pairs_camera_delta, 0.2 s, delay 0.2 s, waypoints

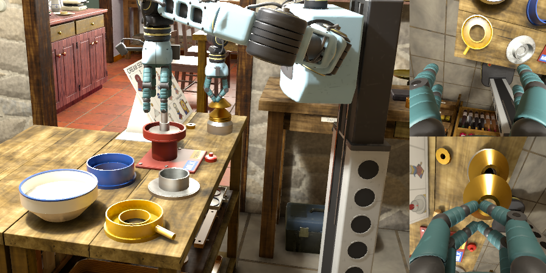R 41 -143 1887, -3 95 32, 100 1 5, 0, tips 18 -6 130, 19 9 131, -19 5 130, -19 -5 130. L -106 -85 1161, -2 94 33, 0 -33 94, 112, tips 19 66 131, 19 -66 131, -19 -66 131, -19 66 131. Base. Camera 631, 2 -94 -33

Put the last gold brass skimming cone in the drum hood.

R: position x=+6 y=-9 z=+39 rotation rx=+0.3 ry=-0.2 rz=+0.0 thumb thumb_x=+0 thumb_y=+15 thumb_z=-8 index index_x=+0 index_y=-30 index_z=-20 middle middle_x=+0 middle_y=-24 middle_z=-16 ring ring_x=+0 ring_y=+24 ring_z=-16 | L: position x=+0 y=+0 z=+0 rotation rx=+0.0 ry=+0.0 rz=+0.1
